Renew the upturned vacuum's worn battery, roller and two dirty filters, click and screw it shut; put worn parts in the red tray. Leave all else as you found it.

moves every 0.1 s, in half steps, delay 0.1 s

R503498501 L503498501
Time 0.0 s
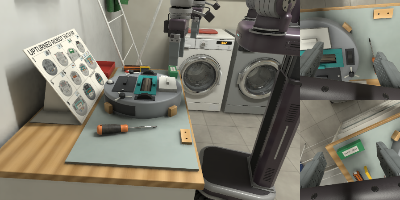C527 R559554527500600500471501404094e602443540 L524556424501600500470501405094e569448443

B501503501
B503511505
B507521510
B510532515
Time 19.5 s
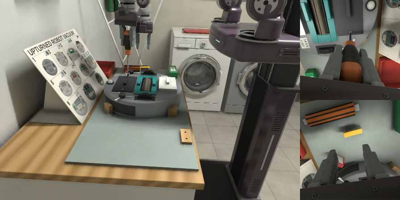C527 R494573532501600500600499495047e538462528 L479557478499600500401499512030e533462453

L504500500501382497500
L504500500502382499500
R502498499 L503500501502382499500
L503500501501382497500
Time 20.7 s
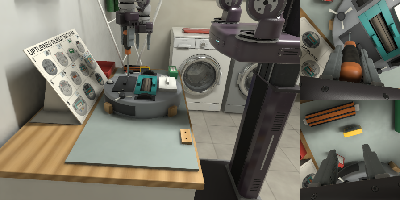C527 R494574532501600500600499495047e538462528 L479557479501600500581500442030e532463454

L501500497500390500500
L501500497500430500500
hold
L502500499500496500500
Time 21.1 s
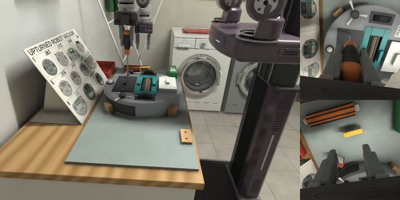C527 R494574532501600500600499495047e538462528 L478557479501600500600499491030e532463454

hold
hold
L503492498
L503484498500510500500
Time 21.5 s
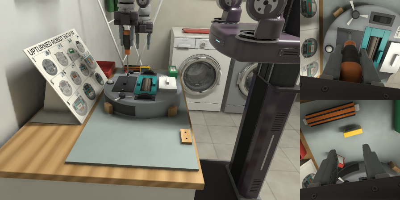C527 R494574532501600500600499495047e538462528 L479557479500600500600500492030e533463454

L502484499500550500500
L503492501500594500500
L504498500500614500500
L504498500500616500500
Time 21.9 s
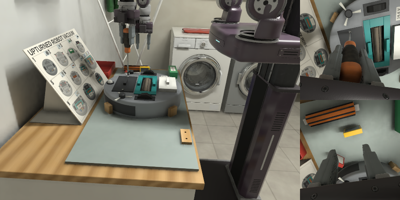C527 R494573532501600500600499495047e538462528 L479555479501600500579499439030e533462454

L503498498500616500500
L505498497500618500500
L505498497500618500500
L505498497500618500500
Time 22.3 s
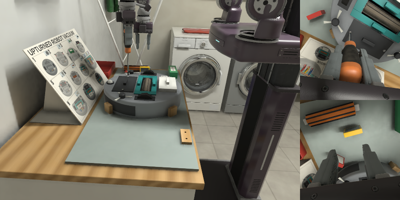C527 R494574532501600500600499495047e538462528 L479555479501600500504500400030e533462454

L503498498500618500500
L502498496500618500500
L502496496498618501500
L502496496499618503500
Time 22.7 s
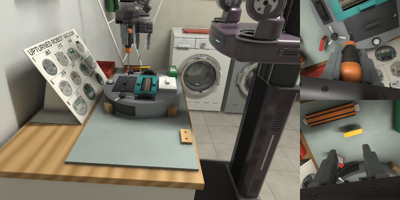C527 R494574532501600500600499495047e538462528 L479555478501600499426500433030e533462453

L502498496500618500500
L501498494500620500500
L500498496500618500500
L501498497500618500500
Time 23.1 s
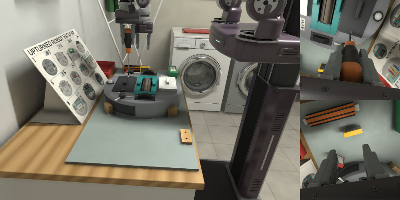C527 R494574532501600500600499495047e538462528 L479555478501600500401501515030e533462453

L501498497500618500500
L499498498501618502500
L499498498501618502500
L500498500501618502500
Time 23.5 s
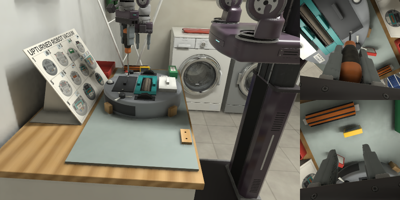C527 R494574532501600500600499495047e538462528 L479555478501600500448501586030e533462453

L500498500500618500500
L500498500500610500500
L500506500501570502500
L502514499501518502500
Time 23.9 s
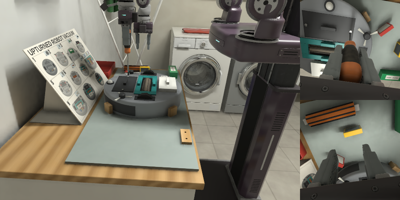C527 R494574532501600500600499495047e538462528 L478556478501600500519500598030e533463453

L503510498500456500500
L505502497500408500500
L507502496500386500500
L505502497499382498500
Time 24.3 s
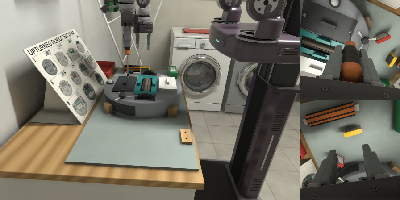C527 R494574532501600500600499495047e538462528 L479557478499600500466500594030e533463453

L505502497501380497500
L506502498501380497500
L506502498501380497500
L507502500501380497500
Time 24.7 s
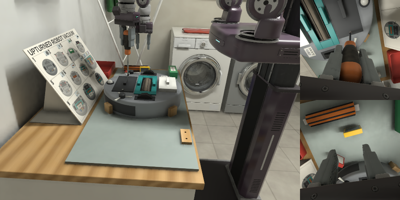C527 R494574532501600500600499495047e538462528 L479557478500600500403500523030e533463453

L506502501502380499500
L506502501502380499500
L504502502502380499500
L504502502502380499500
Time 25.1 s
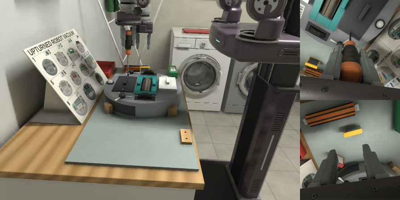C527 R494573532501600500600499495047e538462528 L479557478500600499415499448030e533463454

L503502501502382499500
L503502501502382499500
L501502502502380499500
L501502502502380499500
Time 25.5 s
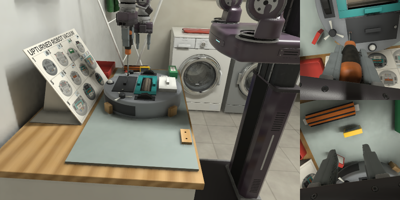C527 R494574532501600500600499495047e538462528 L479557479500600499485499401030e533463454

L500502500503380501500
L502502499503380501500
L500502500503380501500
L500502500500382500500
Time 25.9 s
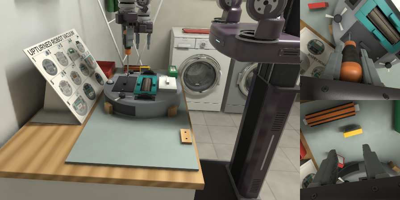C527 R494573532501600500600499495047e538462528 L479557479500600500567500425030e533463454

L499502498500380500500
L501502497501388502500
L501502497501428502500
hold
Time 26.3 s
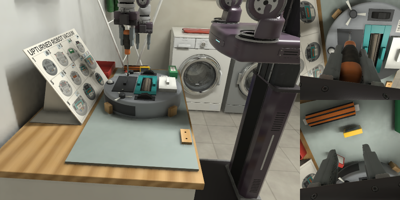C527 R494573532501600500600499495047e538462528 L479557479500600500599500489030e532463454

hold
hold
L502492499
L502486499500508500500
L503486498500548500500
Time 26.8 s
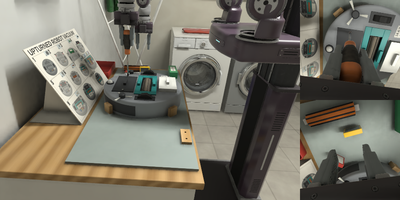C527 R494574532501600500600499495047e538462528 L478556479500600500600500490030e533463454

L504492500500592500500
L504496500500614500500
L504498500500618500500
L506498498500618500500
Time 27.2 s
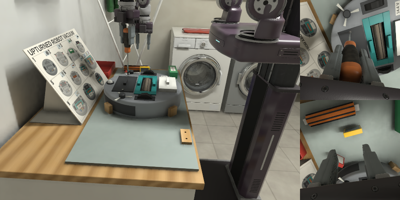C527 R494573532501600500600499495047e538462528 L479555479500600500572500431030e533462454

L505498497500618500500
L505498497500618500500
L503498498500618500500
L503498498498618501500
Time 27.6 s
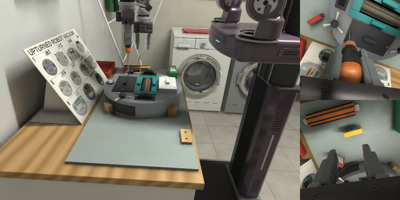C527 R494574532501600500600499495047e538462528 L479555479501600500493500400030e533462453

L502498496498618501500
L504496495500618500500
L502496496500618500500
L501498494500618500500
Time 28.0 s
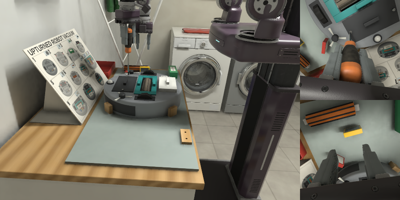C527 R494574532501600500600499495047e538462528 L480555478501600500419500442030e534462453

L501500494500618500500
L501498497500618500500
L501498497499620503500
L499498498501618502500
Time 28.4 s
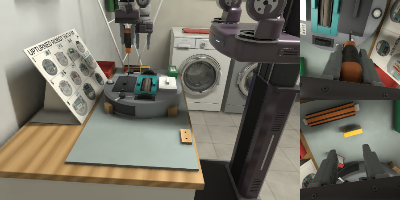C527 R494574532501600500600499495047e538462528 L479555478501600500403501525030e533462453

L499498498500618500500
L499498498500618500500
L500496500501618502500
L500496500501618502500
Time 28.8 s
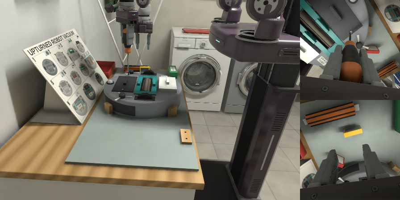C527 R494574532501600500600499495047e538462528 L479555478501600500458501591030e533462453

L502498499500612500500
L502508499500570500500
L502514499501516502500
L503510498501454502500
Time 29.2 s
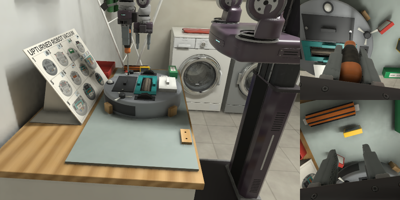C527 R494574532501600500600499495047e538462528 L478556478501600500520500598030e533463453

L505502497500408500500
L505502497499386498500
L505502497499380498500
L505502497499380498500
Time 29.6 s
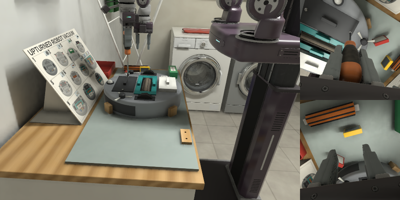C527 R494574532501600500600499495047e538462528 L479557478500600500456500590030e533463453

L506502498502380499500
L506502498502378499500
L504502500501380497500
L504502500501380497500
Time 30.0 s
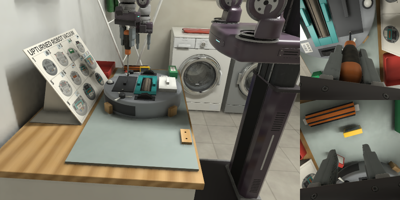C527 R494574532501600500600499495047e538462528 L479557478500600500403500522030e533463453

L506502501501380497500
L506502501500380500500
L506502501502380499500
L503502501502380499500
